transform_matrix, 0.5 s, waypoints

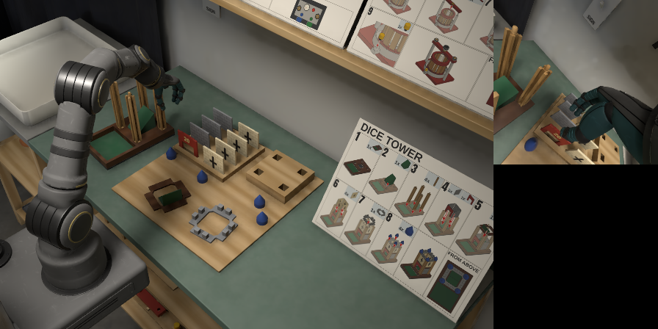R 524 251 187, -1 1 -100, 100 4 -1, 31, tips 13 17 105, 20 61 105, 6 61 105. Base. Camera -201 -800 1119, 51 53 -68, 71 -70 0
matrix: -0.042 0.999 -0.011 0.524 0.999 0.042 0.014 0.251 0.014 -0.010 -1.000 0.187; gripper: 0.031; thumb: 0.013 0.017 0.105; index: 0.020 0.061 0.105; middle: 0.006 0.061 0.105
base: 0.000 0.000 0.000

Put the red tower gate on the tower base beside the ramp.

matrix: -0.052 0.999 -0.003 0.546 0.999 0.052 -0.001 0.211 -0.001 -0.003 -1.000 0.113; index: 0.019 0.061 0.105; middle: 0.005 0.062 0.105
